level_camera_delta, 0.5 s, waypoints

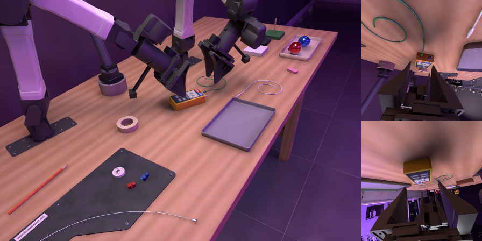R -41 438 767, 65 71 29, -42 1 91, 75. L 80 437 833, -62 74 -26, 39 0 -92, 50. Camera 499, -4 59 81, 100 7 0

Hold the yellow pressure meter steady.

R506500502499499498500 L500502498499501499486
